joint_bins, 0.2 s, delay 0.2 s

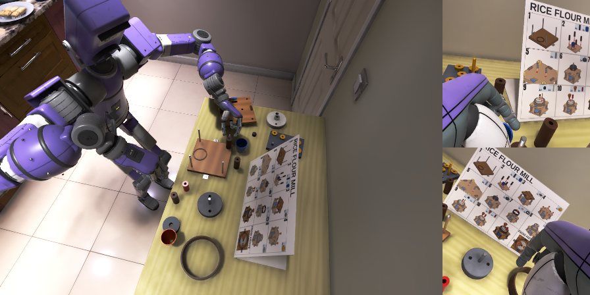R joints 150 68 -97 122 90 -74 39, 463 -211 1140, 0 0 -100, 95 30 0, 47, tips 15 3 125, 15 88 125, 6 43 75, -10 40 66. L joints 75 68 -60 123 39 -41 102, 534 158 969, 24 -69 -69, -95 -33 0, 18, tips 15 -24 125, 16 -70 125, 7 -43 74, -10 -40 66. Torso joints 421. Base. Camera 806 -394 1786, -27 48 -83, 86 51 1

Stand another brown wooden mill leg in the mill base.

109 128 121 133 105 143 136 79 128 127 128 128 129 128 128 128 128 128 128 128 154 127 133 133 157 89 100 48 128 128 128 128 128 128 128 128 128 128 128 128 128 128 128 128
